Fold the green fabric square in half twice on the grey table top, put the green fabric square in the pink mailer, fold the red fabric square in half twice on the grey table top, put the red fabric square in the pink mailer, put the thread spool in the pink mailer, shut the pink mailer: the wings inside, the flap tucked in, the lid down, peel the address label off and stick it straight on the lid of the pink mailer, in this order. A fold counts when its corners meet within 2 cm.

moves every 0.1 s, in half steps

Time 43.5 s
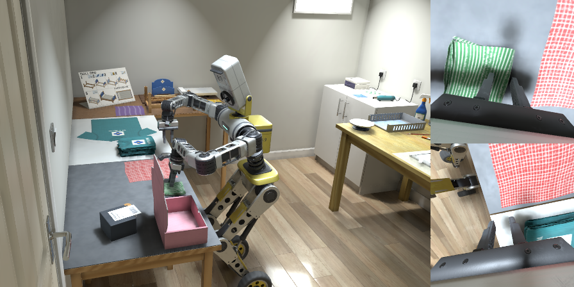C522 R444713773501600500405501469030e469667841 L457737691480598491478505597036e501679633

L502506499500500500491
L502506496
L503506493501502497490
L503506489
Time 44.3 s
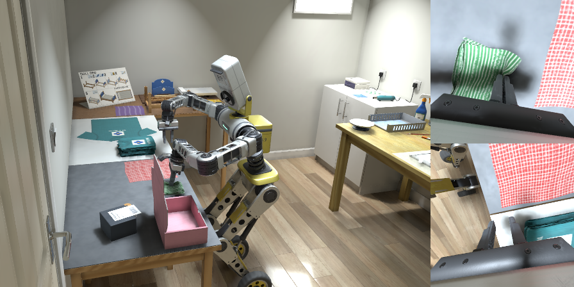C522 R444713774501600500405501469030e469667841 L458737689480598491478504598003e504678630

L503508486
hold
L502508496499498498500
L502508496
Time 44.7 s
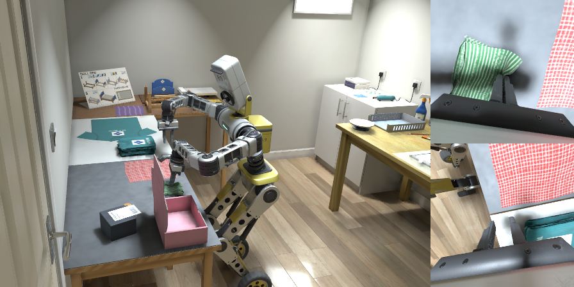C522 R444713774501600500405501469030e469667841 L458737688480598492478504597003e504678630

hold
hold
L502502496
L502492496502500499500
L502472496504500500500
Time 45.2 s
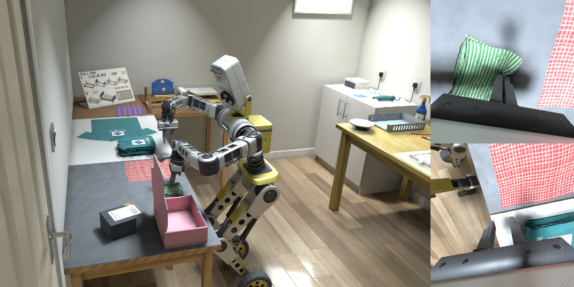C522 R444713774501600500405501469030e469667841 L458736687481598492478504597003e505678629

L501452495505500501500
L501432490e511460487
Re502494503 L504420484503500501500
L507412473
